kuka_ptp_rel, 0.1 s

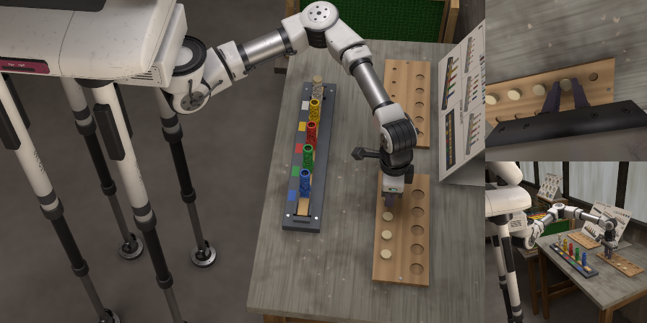R joints -34 102 96 98 79 83 117, 750 -128 909, 0 0 -100, -2 100 0, 23. Torso joints 619. Base. Camera 683 -1177 2352, -16 60 -78, 98 18 -7

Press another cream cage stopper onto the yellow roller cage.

PTP_REL {A1 -0.07, A2 0.63, A3 -0.72, A4 -0.20, A5 -0.73, A6 0.68, A7 0.18}
GRIP(12.7)
